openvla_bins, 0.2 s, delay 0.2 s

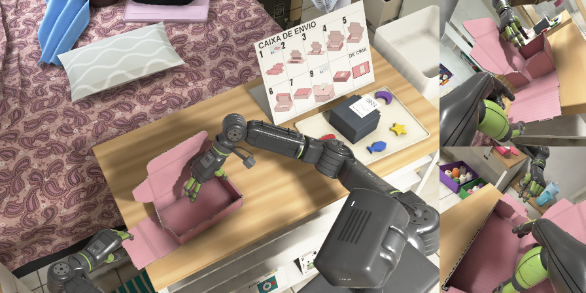R -35 122 1453, 3 59 81, -84 45 -30, 96, tips 15 -12 123, 24 106 124, 6 105 125, -10 40 66, -21 39 60. L -273 289 1419, 34 20 92, -51 86 1, 25, tips 15 -19 125, 15 -75 126, 7 -43 74, -10 -40 66, -22 -39 60. Base. Camera 1347, -5 -58 -81

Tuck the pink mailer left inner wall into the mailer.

125 131 131 127 128 127 203 128 141 129 129 118 129 128 118 128 128 128 128 128 128 128 128 130 131 128 128 128 67 128 128 128 128 128 128 128 128 128 128 128 128 128 128 128 128 128 128
